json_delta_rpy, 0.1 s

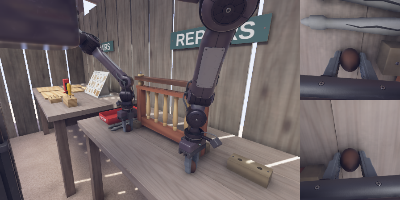R 420 -302 16, 0 0 -100, -100 7 0, 35. L 453 145 16, 0 0 -100, 100 -7 0, 35. Base. Camera -38 -539 406, 68 69 -25, 71 -71 0

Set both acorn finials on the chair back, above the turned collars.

{"right": {"position": {"x": -0.2, "y": -0.3, "z": 3.0}, "grip": 0.23}, "left": {"position": {"x": 0.2, "y": 0.0, "z": 3.4}, "grip": 0.22}}
